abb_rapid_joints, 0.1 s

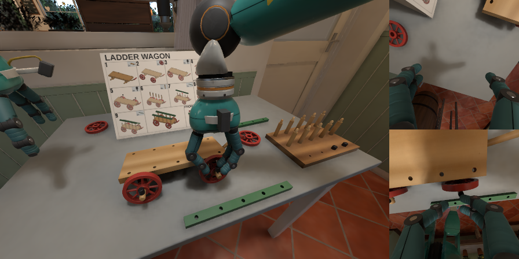R joints 90 37 -92 98 -85 74 -22, 373 -55 826, -19 -5 -98, 17 -99 1, 20, tips 0 -19 145, 12 18 146, -12 18 146. L joints 71 77 -70 104 -92 77 -104, 444 326 883, 1 0 -100, -85 -53 0, 122, tips 0 70 145, 12 -69 147, -12 -69 147. Torso joints 479. Base. Head -3 36. Camera 196 -4 1050, 81 -4 -58, -5 -100 0
T_ROB_R: MoveAbsJ [90.0,36.8,-92.2,98.2,-85.4,73.9,-22.1], vmax, fine, tool0;
T_ROB_R: g_MoveTo 20.2;
T_ROB_R: Set_thumb [0.0,-19.0,145.3];
T_ROB_R: Set_index [11.5,18.4,146.4];
T_ROB_R: Set_middle [-11.5,18.1,146.4];
T_ROB_L: MoveAbsJ [71.0,76.7,-70.3,104.3,-92.2,76.6,-104.4], vmax, fine, tool0;
T_ROB_L: g_MoveTo 121.7;
T_ROB_L: Set_thumb [0.0,69.7,145.0];
T_ROB_L: Set_index [11.5,-69.1,146.5];
T_ROB_L: Set_middle [-11.5,-69.0,146.5];
Set_torso [479.3];
Set_base [0.0,0.0,0.0];
Set_head [-2.9,35.5];

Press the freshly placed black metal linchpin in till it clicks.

T_ROB_R: MoveAbsJ [89.6,36.8,-92.4,98.0,-85.8,73.7,-22.2], vmax, fine, tool0;
T_ROB_R: g_MoveTo 19.9;
T_ROB_R: Set_thumb [0.0,-19.1,145.3];
T_ROB_R: Set_index [11.5,18.6,146.3];
T_ROB_R: Set_middle [-11.5,17.6,146.6];
T_ROB_L: g_MoveTo 121.3;
T_ROB_L: Set_thumb [0.0,69.3,145.2];
T_ROB_L: Set_index [11.5,-69.0,146.6];
T_ROB_L: Set_middle [-11.5,-68.9,146.6];
Set_base [0.1,0.1,0.0];
Set_head [-3.0,35.5];
